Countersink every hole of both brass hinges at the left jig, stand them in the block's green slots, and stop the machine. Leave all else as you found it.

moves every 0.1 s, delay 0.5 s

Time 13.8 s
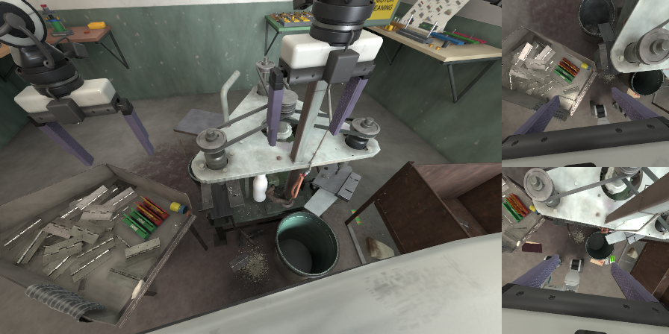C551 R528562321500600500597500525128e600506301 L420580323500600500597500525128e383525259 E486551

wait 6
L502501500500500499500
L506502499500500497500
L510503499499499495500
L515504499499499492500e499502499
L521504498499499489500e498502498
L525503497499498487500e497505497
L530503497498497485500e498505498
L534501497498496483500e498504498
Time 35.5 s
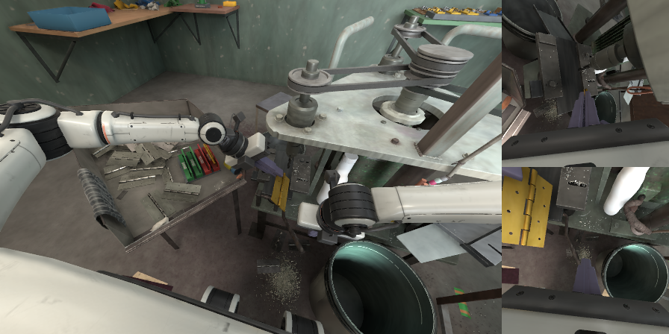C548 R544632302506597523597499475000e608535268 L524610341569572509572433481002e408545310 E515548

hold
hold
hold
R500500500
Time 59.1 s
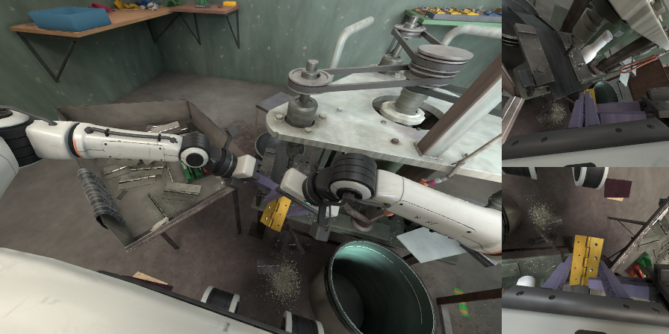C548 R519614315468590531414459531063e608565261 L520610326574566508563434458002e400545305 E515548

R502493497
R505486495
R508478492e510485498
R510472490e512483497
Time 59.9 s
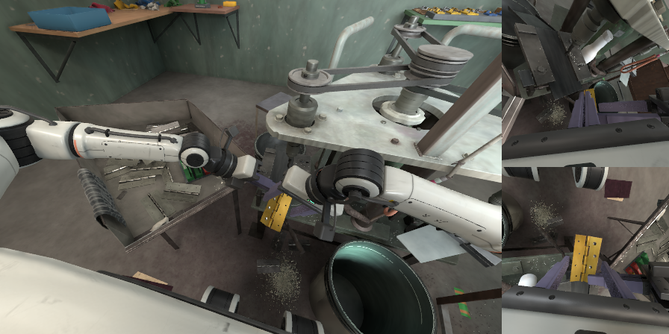C548 R521610314469590532414459531078e608563262 L520610326574567508563435458002e400545305 E515548

hold
hold
hold
R507502496500500498460
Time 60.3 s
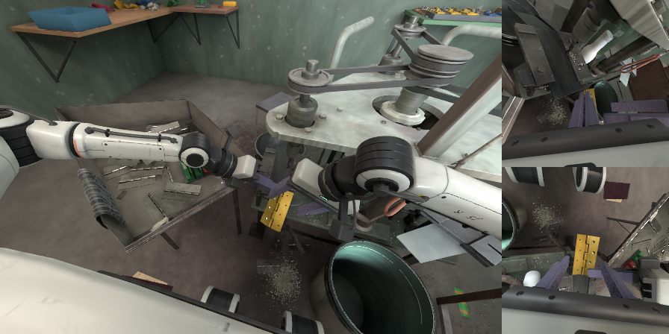C548 R523603311469590532414459531078e612558261 L520610326574567508563435458002e400545305 E515548

R516504492499499496460
R527508487499498493460
R534515484498498489500 L500500501
R535526483497498487460 L500503505498498500500
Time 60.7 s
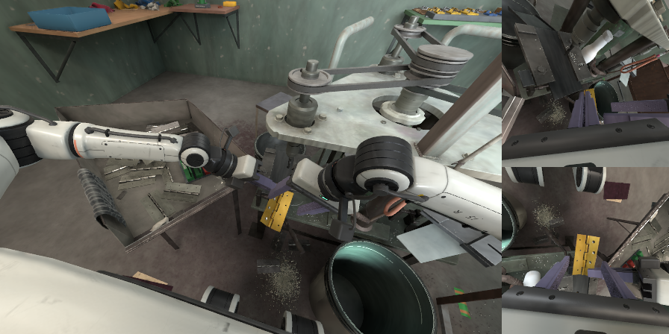C548 R523603311469590532414459531078e612558261 L520610326574567508563435458002e400545305 E515548

R530536485497497486460 L500507510495496501500
R518545490497497487462 L500513517493493502500
R507549497498498488500 L500517525491491502500
R497550501498499490500e480518514 L501519531491491502500
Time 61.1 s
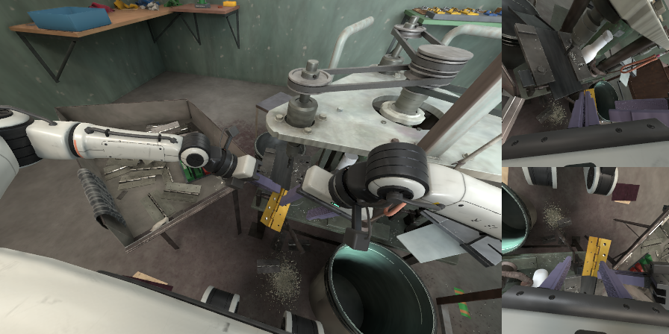C548 R532606307476592530411467530058e615557257 L520610326574566508563435458002e400545305 E515548

R493548503499499492500 L502517534492492502500
R492541504499498493500 L504513530
R493535502499499494500 L505508524499498500500
R495529499 L505503521500499500500
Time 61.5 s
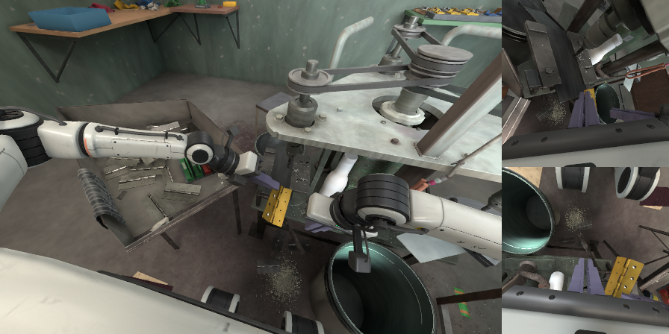C548 R542623302493596526405486528000e616560254 L520614332572569508567433468002e402546306 E515548

R498525497 L505501519
R500524497 L506498519
R500526498 L506496518
R500525500 L506495517
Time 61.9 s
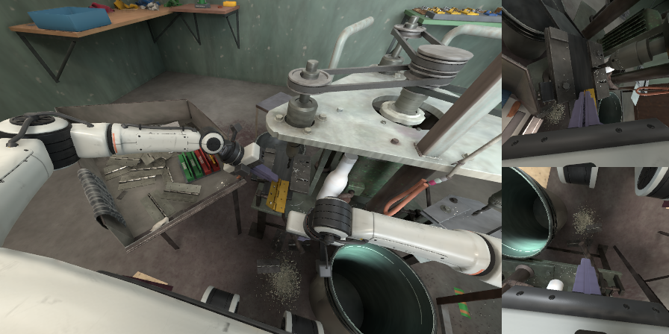C548 R540642303505597523403499525000e607569259 L522621345570571508571432481002e409550309 E515548

R500521501 L506496514e512498505
R501516502 L505497511
R501510502 L502498507
R501506502 L501499504
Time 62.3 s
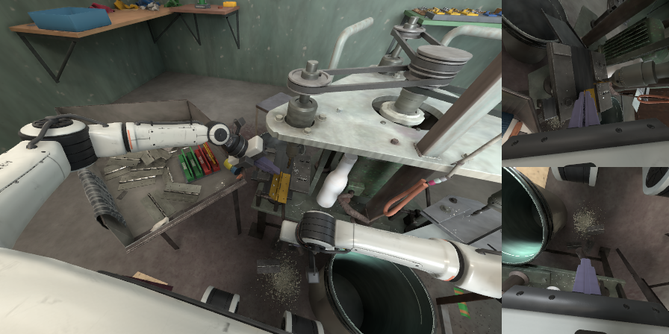C548 R539653302506597523403500526000e603574259 L524621354570571508571432481002e414553311 E515548

hold
hold
hold
hold
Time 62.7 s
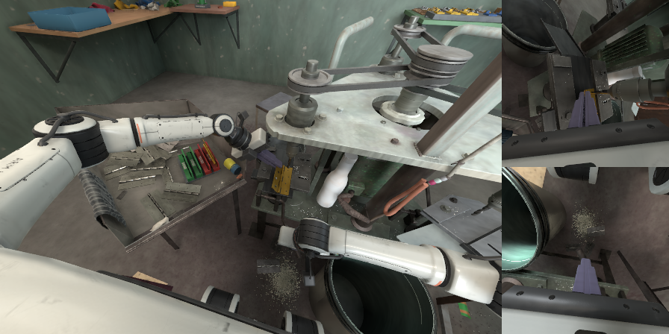C548 R539661302506597523403500526000e602577258 L527619360570571508571432481002e419553313 E515548

hold
R501508503 L500499501
R501514504 L500497501
R501514504
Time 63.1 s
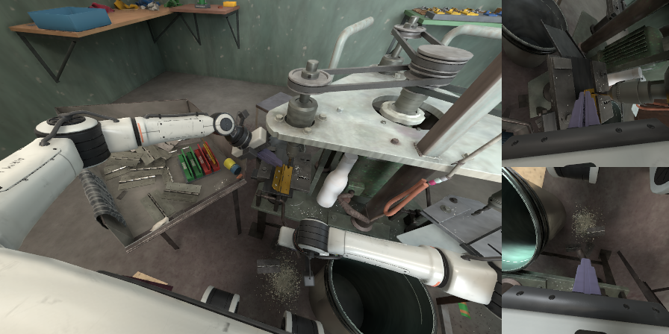C548 R539661302506597523403500526000e601578258 L527619360570571508571432481002e420553313 E515548

R501510504 L500499501
R501506504
hold
L500500500
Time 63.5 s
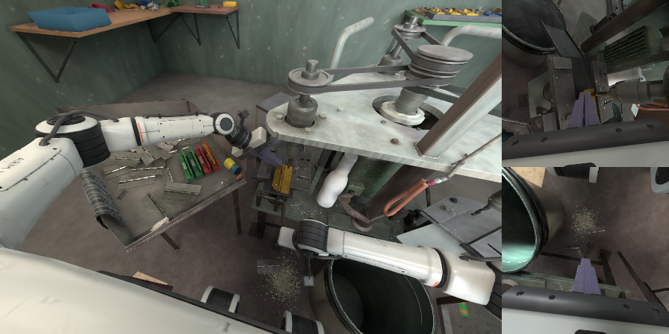C548 R539663302506597523403500526000e601578258 L527618360570571508571432481002e420553313 E515548

R501504503
R501499502e502496501 L500501500
R500494501 L500502500
R500491501 L500503500
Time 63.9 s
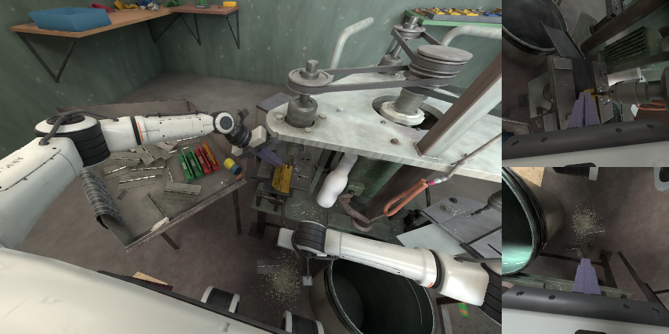C548 R539665303507597523403501526000e600579257 L527618360570571508571432481002e420552313 E515548

R500491501 L500503502
R500495501 L501502511
L501501520
L501500519
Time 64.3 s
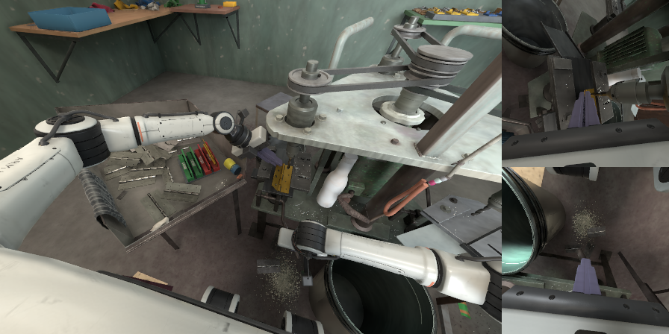C548 R539665302507597523403500526000e600579258 L527618360570571508571432481002e420553313 E515548

L501500512
L501500506
hold
hold
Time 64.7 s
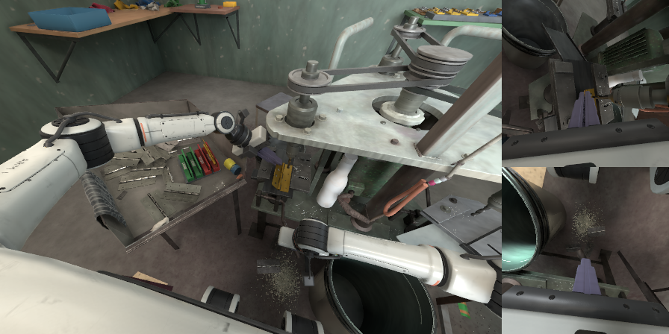C548 R539662302507597523403501526000e601578258 L527619364570571509571432481002e421553313 E515548

hold
hold
hold
R501508503 L500499501
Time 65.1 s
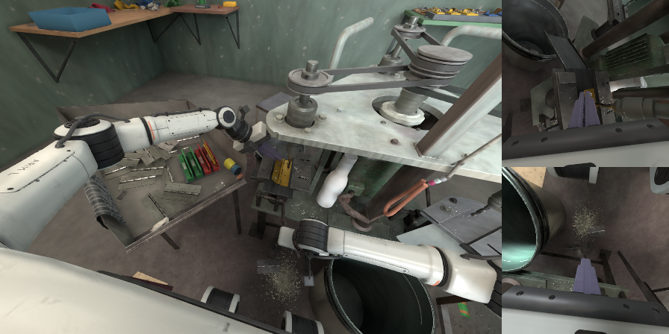C548 R539662302507597523403501526000e601578258 L527619368570571508571432481002e425555314 E515548

R501514504 L500497501
R501514505
R501511504 L499499500
R501507504
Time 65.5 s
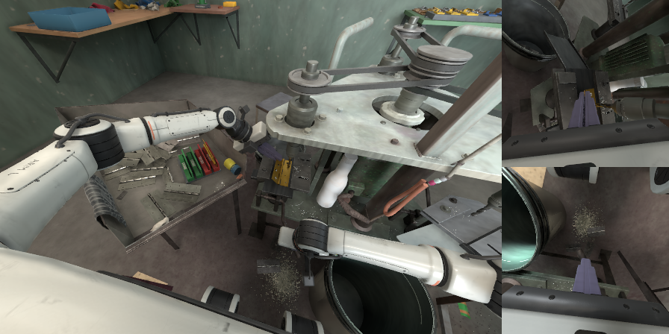C548 R539662302507597523403501526000e601578258 L527619368570571509571432481002e425555314 E515548

L500500500
hold
R501505503
R501499502 L500501500
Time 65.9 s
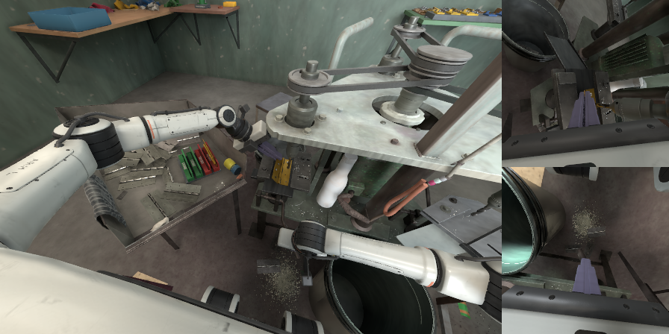C548 R539666303507597523403501526000e600579258 L527618368570571509571432481002e425554314 E515548

R500494501 L500502500
R500491501 L500503500
R500491501 L500503502
R500495501 L505502510
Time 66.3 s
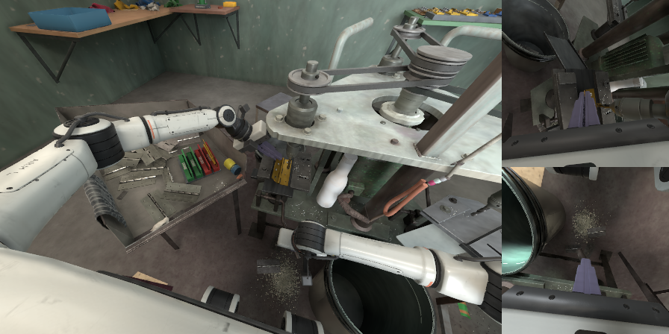C548 R539666303507597523403501526000e600579258 L527618368570571509571432481002e425554314 E515548

L509501518
L509500517
L506500512
L503500506
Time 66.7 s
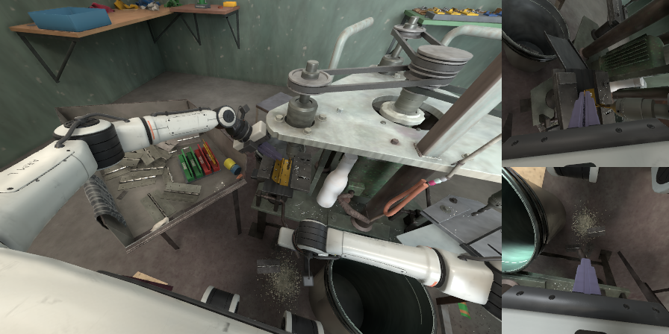C548 R539663302507597523403501526000e601578258 L527619368570571509571432481002e425555314 E515548

hold
L500500501
hold
hold
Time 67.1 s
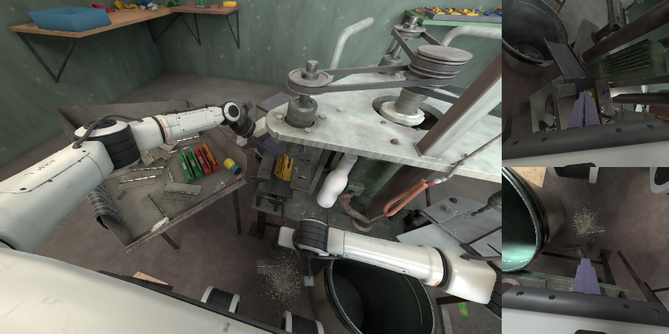C548 R539662302507597523403501526000e601578258 L530619374570571508571432481002e432556315 E515548

hold
hold
R501508503 L500499500
R501514504 L500497500
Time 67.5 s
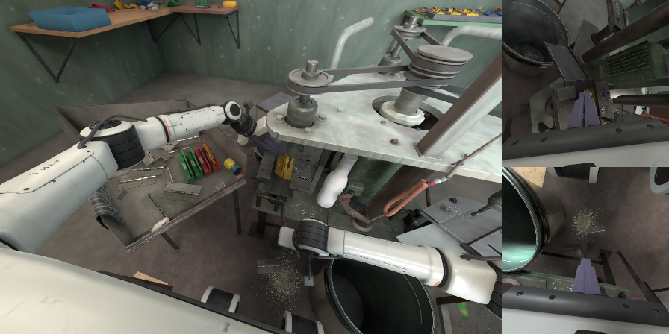C548 R539662302507597523403501526000e601578258 L531619375570571509571432481002e434556315 E515548

R501514504
R501510504 L500499501
R501507504
L500500500500499500500
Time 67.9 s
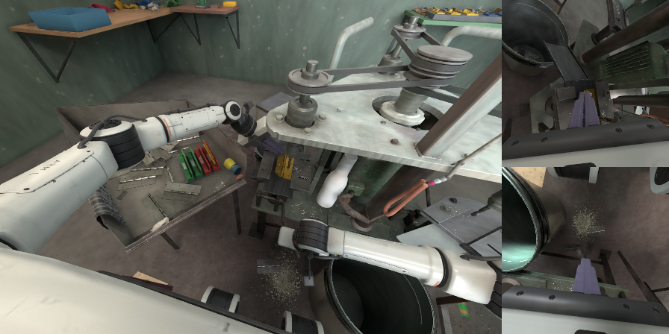C548 R539662302507597523403500526000e601578258 L531619375570571509571432481002e434556315 E515548

hold
R501505503
R501500502 L500501500
R500494501 L500502500
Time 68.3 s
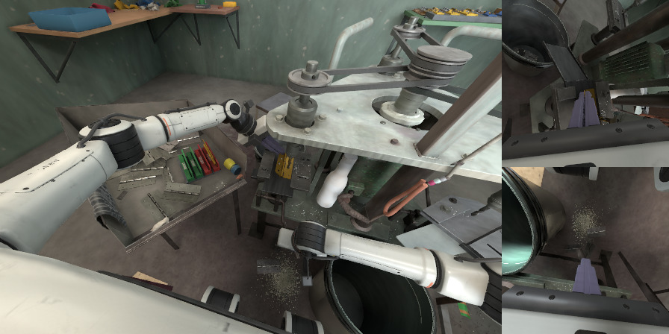C548 R539666303507597523403500526000e600579258 L531618376570571509571432481002e434556315 E515548

R500491500 L500503500
R500491500 L500503502
R500495501 L501502511
L501501520
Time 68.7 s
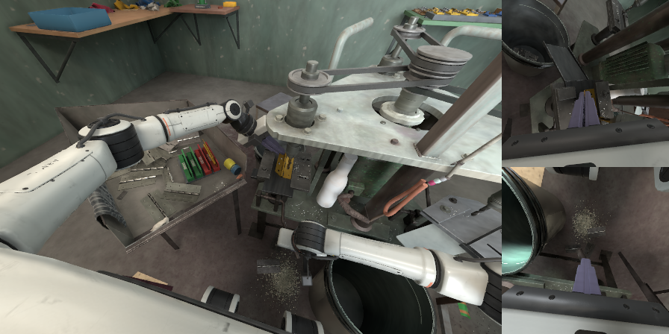C548 R539666303507597523403501526000e600579257 L531618376570571509571432481002e434556315 E515548

L501500519
L501500512
L501500506
hold
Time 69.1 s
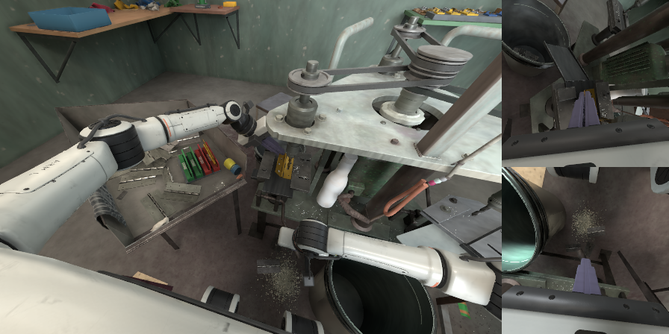C548 R539662302507597523403501526000e601578258 L531619376570571509571432481002e434556315 E515548

hold
hold
hold
hold
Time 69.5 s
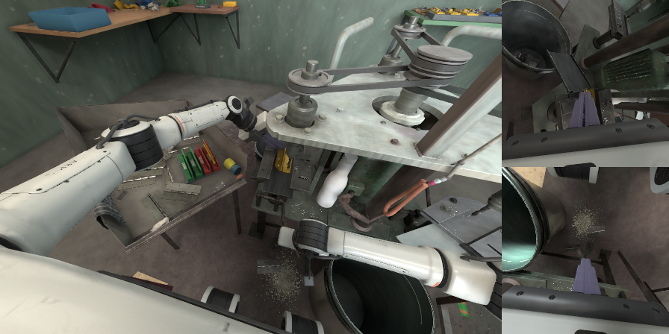C548 R539662302507597523403501526000e601578258 L531619383570571509571432481002e444557315 E515548

R501502502
R501508503 L500499501
R501514504e498502501 L500497501
R501514504
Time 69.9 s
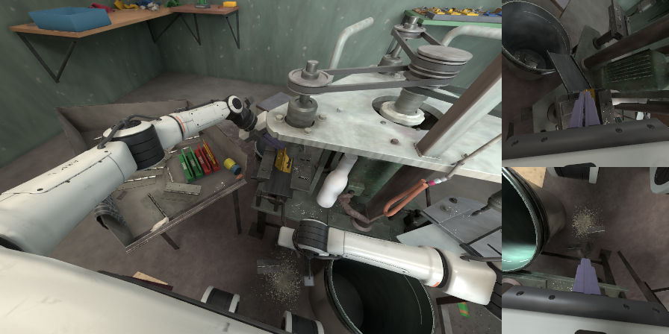C548 R539662302507597523403501526000e601578258 L531619383570571509571432481002e444557315 E515548

R501510504 L500499500
R501507504
hold
hold
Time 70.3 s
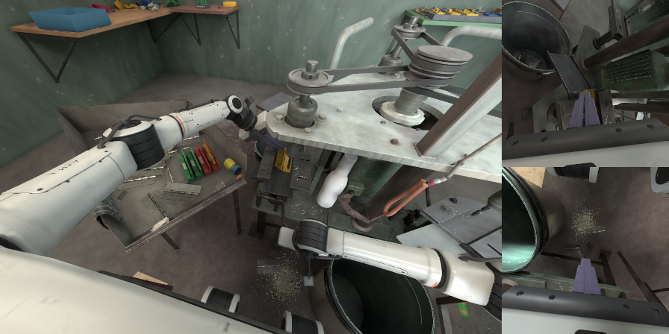C548 R539664302506597523403500526000e601578257 L531619384570571509571432481002e444556315 E515548

R501504503
R501499502 L500501500
R500494501 L500502500
R500491500 L500503500
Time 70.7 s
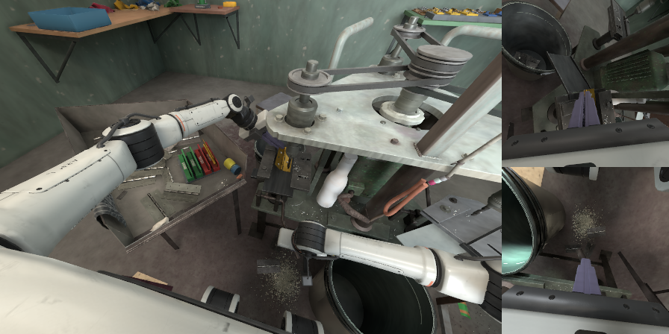C548 R539666303507597523403501526000e600579258 L531618384570571509571432481002e444556315 E515548

R500490500 L499503499
R500489500 L498502492e486497501
R500486500 L496501482
R500480501 L493499470
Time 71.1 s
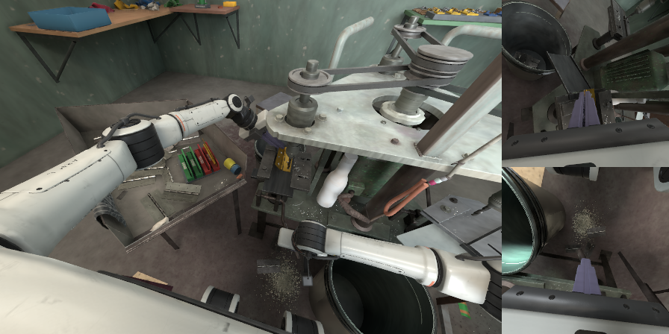C548 R539665302507597523403501526000e600579258 L531618383570571509571432481002e444556315 E515548

R501475502 L490499461
R501473503 L488499456
R501475504 L490499456e464491494
R501485503 L492499465e474489495
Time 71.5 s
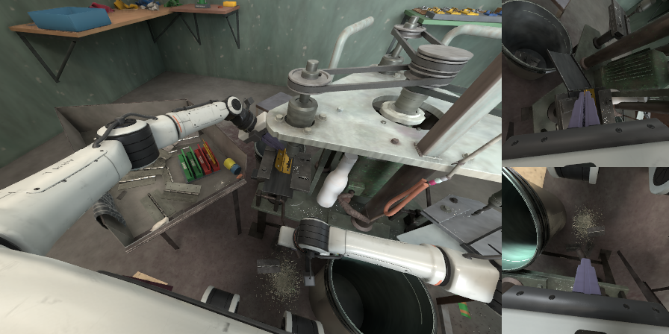C548 R539659302507597523403500526000e602577258 L531619381570571510571432482002e442556315 E515548

L495500475e484494496
L498500487
hold
hold
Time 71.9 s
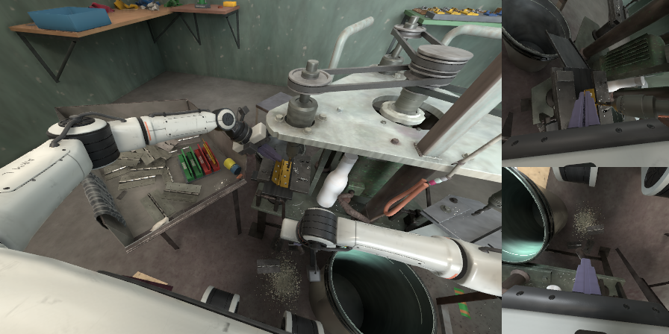C548 R539648303507597523403500526000e604573260 L526619364570571510572433482002e423554313 E515548

L500499500
hold
hold
hold
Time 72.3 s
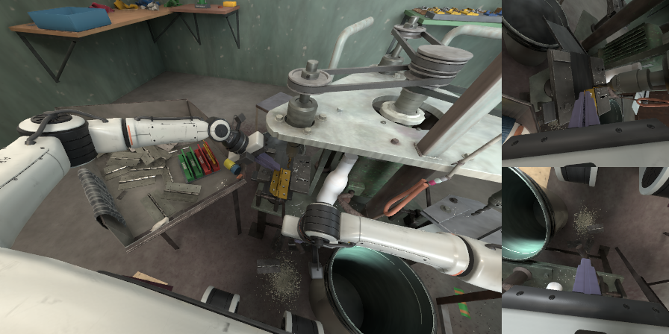C548 R539646303506597523403500526000e604572260 L524619356570571510571432482002e415551312 E515548

hold
L497500491500500500500
L494499480
L489494469
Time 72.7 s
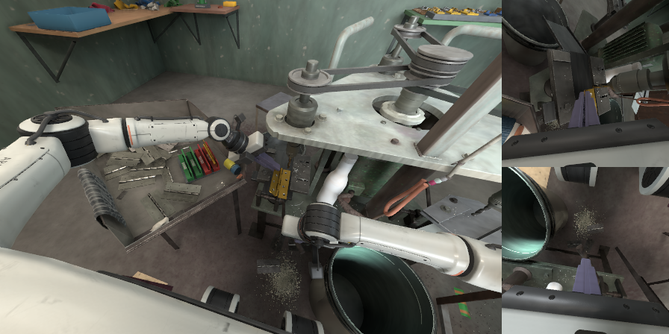C548 R539646303506597523403500526000e604572260 L524619356570571509571432482002e415551312 E515548

L485487463501502501500
L478472475505510507500e480475494
L473459492510518513500e489468498
L469454501514526518500e496465501
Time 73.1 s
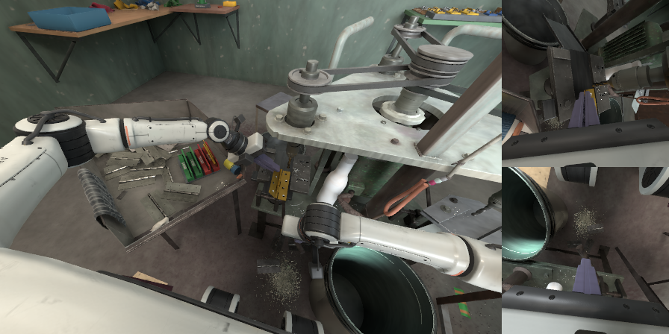C548 R539646303506597523403500526000e604572260 L523619353570571510571433481002e414551311 E515548

L466458503516530521500
L463463506518532520500
L462469507520533517500
L461477509521533512500
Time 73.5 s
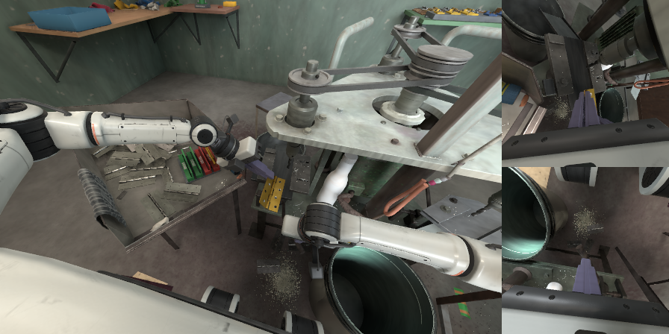C548 R539646303506597523403500526000e604572260 L515610341565575508574439471002e405544308 E515548

L461483510523533508500e475493483
L460490511524534504500e468501477
L461495510524534501500e464506471
L462500510523534498500
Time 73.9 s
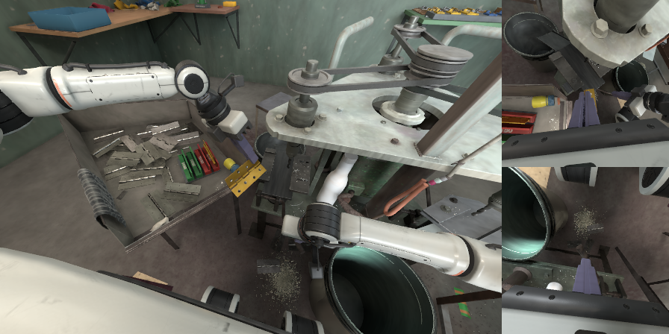C548 R539646303506597523403500526000e604572260 L500593343544590505564473428002e403530308 E515548

L463502510522534497500
L465504508521532496500
L468505507520529495500
L469505507519529495500
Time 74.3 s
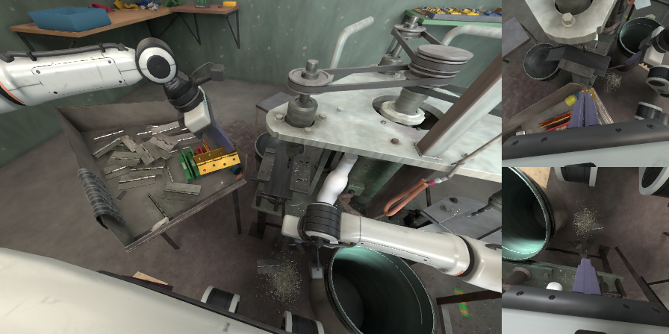C548 R539646303506597523403500526000e604572260 L483587347540590517521509403002e393527301 E515548

L469505507519529496500
L469506506520529496500
L469510505520529496500
L472514504518526496500
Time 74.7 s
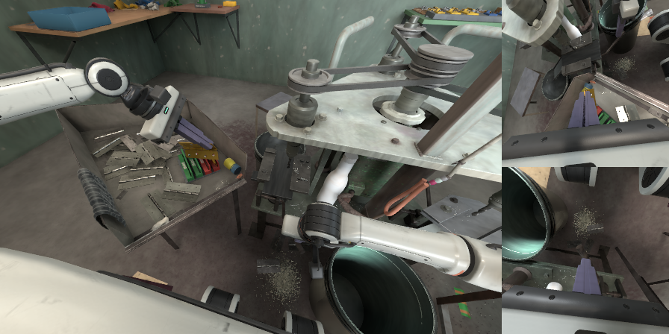C548 R539646303506597523403500526000e604571260 L468588351555580522476541412002e378533285 E515548

L482517502512517497500
L492516501506509499500
L497510500
hold
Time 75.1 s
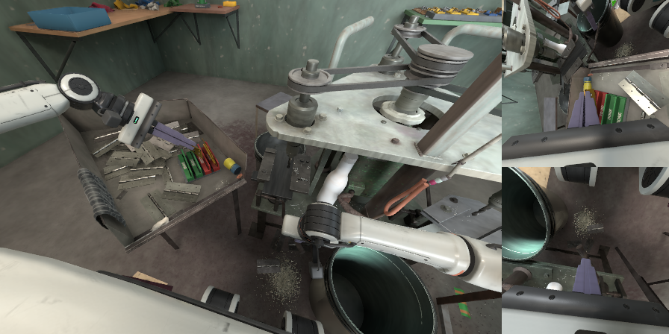C548 R539646303506597523403500526000e604571260 L454591354569570517448565444002e372536276 E515548

L500500500
hold
L501499500501500500500
hold
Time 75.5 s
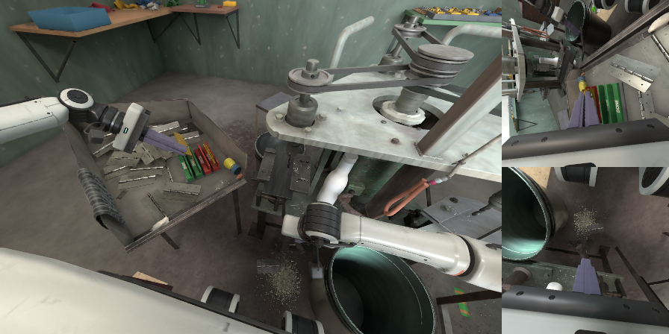C548 R539646303506597523403500526000e604571260 L447598355575565511441574467002e373539277 E515548

hold
hold
hold
hold
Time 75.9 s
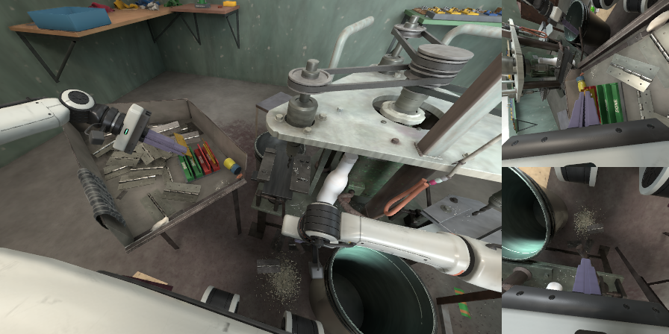C548 R539646303506597523403500526000e604571260 L447598355575565511441573467002e373539277 E515548

hold
hold
hold
hold
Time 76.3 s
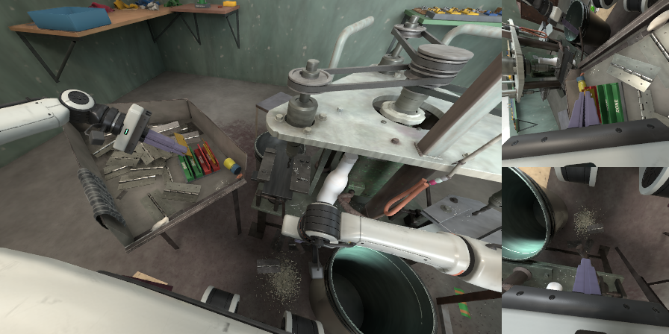C548 R539646303506597523403500526000e604571260 L447598354575565511441573467002e373539277 E515548

hold
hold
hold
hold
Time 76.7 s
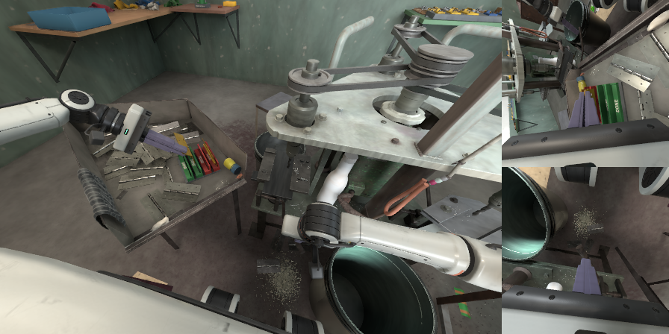C548 R539646303506597523403500526000e604571260 L447598354575565511441573467002e373539277 E515548

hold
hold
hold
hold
